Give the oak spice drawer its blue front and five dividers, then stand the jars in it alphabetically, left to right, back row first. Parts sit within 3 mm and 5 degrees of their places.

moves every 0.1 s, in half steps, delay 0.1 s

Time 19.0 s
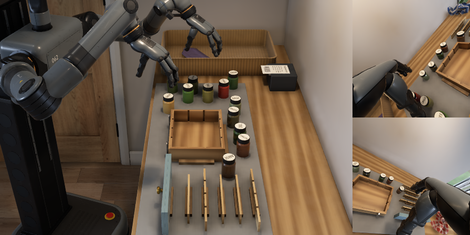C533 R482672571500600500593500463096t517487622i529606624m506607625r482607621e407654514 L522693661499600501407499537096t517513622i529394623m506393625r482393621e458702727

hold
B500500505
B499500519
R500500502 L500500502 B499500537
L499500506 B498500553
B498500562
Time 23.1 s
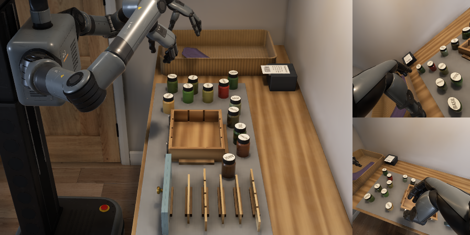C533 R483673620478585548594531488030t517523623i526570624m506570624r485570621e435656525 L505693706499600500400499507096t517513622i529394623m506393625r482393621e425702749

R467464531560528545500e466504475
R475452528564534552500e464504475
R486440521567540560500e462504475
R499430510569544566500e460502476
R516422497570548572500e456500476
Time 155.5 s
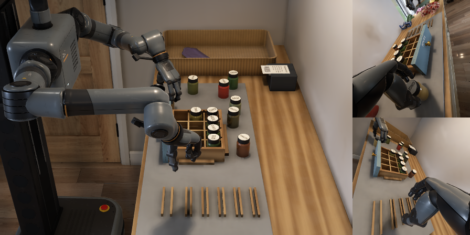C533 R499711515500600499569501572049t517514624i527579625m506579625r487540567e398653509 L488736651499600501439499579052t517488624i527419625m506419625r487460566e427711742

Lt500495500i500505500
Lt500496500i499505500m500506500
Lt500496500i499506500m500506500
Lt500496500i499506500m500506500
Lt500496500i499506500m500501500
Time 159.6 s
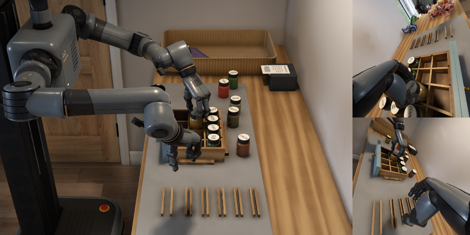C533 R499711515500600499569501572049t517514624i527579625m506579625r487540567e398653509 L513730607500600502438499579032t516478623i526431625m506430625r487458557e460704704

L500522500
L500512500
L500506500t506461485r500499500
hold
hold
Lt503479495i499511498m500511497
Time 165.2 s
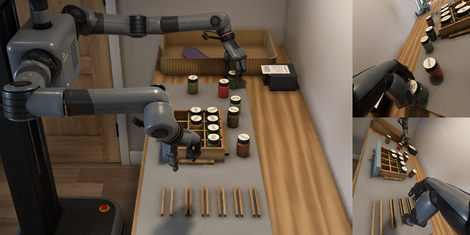C533 R499711515500600499569501572049t517514624i527579625m506579625r487540567e398653509 L557737697500600501439499580036t516481623i526428625m506428625r487460567e457692724

Lt502477494i499511497m500509496r500500498
Lt504463488i499517495m500515494r500500497
L498488500t504462486i499519495m500517493r500500497
L498470500t504462486i498520494m500519493r500500497
L498442496i498521494r500500497
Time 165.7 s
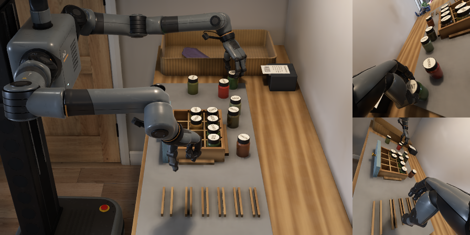C533 R499711515500600499569501572049t517514624i527579625m506579625r487540567e398653509 L556736697499600501439499580032t516478623i526429624m506430624r487460564e456692724

L495416490r500500497
L486410471r500500497
L475422446
L467446423t506462485r500499497
L462472408
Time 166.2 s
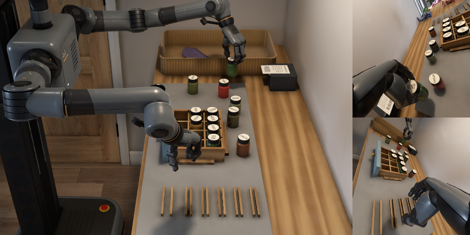C533 R499710516500600499569501572049t517514624i527579625m506579625r487540567e398653509 L554717690500600501439499580032t515478623i526430625m506430624r487460559e456687727

L458488402
L456494402r500499499e498512496
L456492402e503506492
L456492402
L458492400
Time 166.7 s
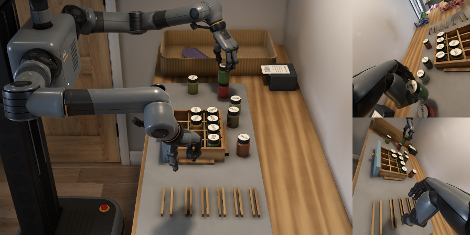C533 R499710515500600499569501572049t517514624i527579625m506579625r487540567e398653509 L542712663500600501439499580032t515478623i526430625m506430624r487458557e456690726

L458492400500498500500
L456492402
L456492402
L456492402498500500500
L458492402
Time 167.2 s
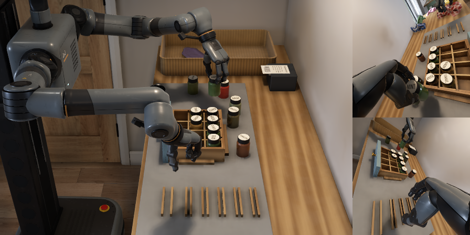C533 R499711515500600499569501572049t517514624i527579625m506579625r487540567e398653509 L531710636500600501439499579032t515478623i526430625m506430625r487458557e460692717

L458492402
L456492402
L456496402t507462485r500499500
L458500404
L465514419
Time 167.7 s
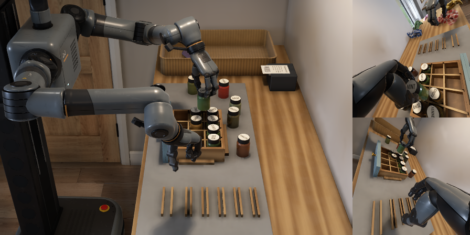C533 R499711515500600499569501572049t517514624i527579625m506579625r487540567e398653509 L519709608500600501439499579032t516478623i526430625m506430624r487458557e465692702

L473538439
L483550462
L493546483
L498530496
hold
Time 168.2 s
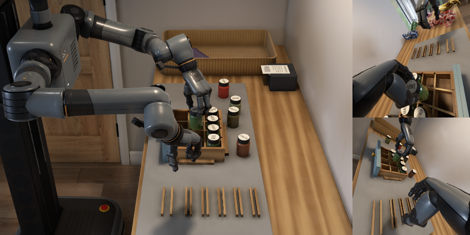C533 R499711515500600499569501572049t517514624i527579625m506579625r487540567e398653509 L513718593500600501439499579032t517478623i526429625m506430624r486457557e465695692

L498502500
L500500500500498500500
hold
L500498502
hold
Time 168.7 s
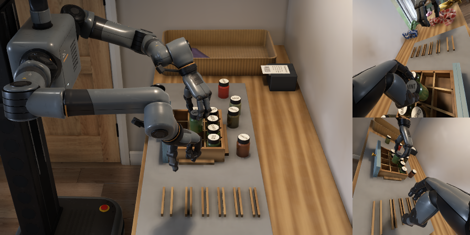C533 R499711515500600499569501572049t517514624i527579625m506579625r487540567e398653509 L513720593500600500438499578032t517478623i526429625m506430624r486457557e465696692

hold
hold
L500508500
L502520502
L502532502e495510508
L500540500e495510506
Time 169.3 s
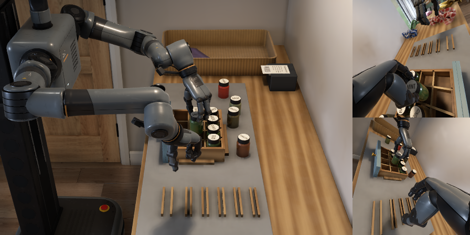C533 R499711515500600499569501572049t517514624i527579625m506579625r487540567e398653509 L513723594500600500438500579032t517478623i526429625m506430624r486457557e464697693

L500546500498500500500
L500546500
L500534500
L500522500
L500512500
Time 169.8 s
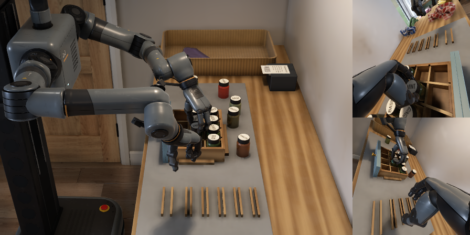C533 R499711515500600499569501572049t517514624i527579625m506579625r487540567e398653509 L513734593500600500438500579032t517478623i526429625m506430624r486457557e462701694

L498506500
hold
hold
L500500502
hold
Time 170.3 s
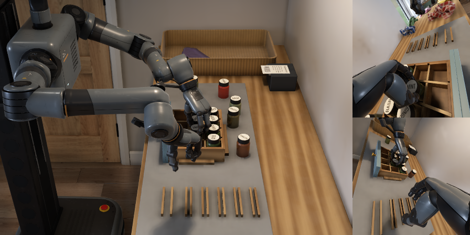C533 R499711515500600499569501572049t517514624i527579625m506579625r487540567e398653509 L513735594500600500438500579032t517478623i526429625m506430624r486457557e462702694

R502500502t500498500i500501500m500502500 Lt503471491i499516496m500514495
R511502513e510496503 Lt501490498i500505499m500505499
R524506528 L500498500t500501500i500499500m500499500
R540510548 Lt500501500i500499500m500499500
R553516563 L500498500t500501500i500498500m500498500
R560518571 L500494500t500501500i500498500m500498500
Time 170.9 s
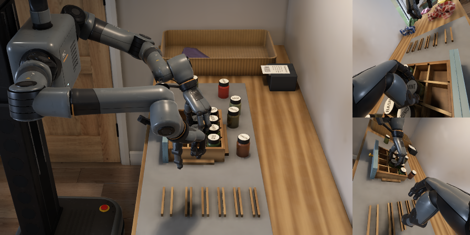C533 R504712521500600499569501572052t517513624i527580625m506581625r487540567e403654510 L513735594500600500438500579036t517480623i526428625m506428625r486457557e462702694

R562518574 L500486500t500505500i500495500m500495500r500501502
R564518576 L500472502t500507500i501493500m500493500r500501505
R564520576 L499460506t500505500i500496500m500495500r500502506
R564520576 L497452530t500501500r500501506
R564518574e565516534 L497452560r500501505
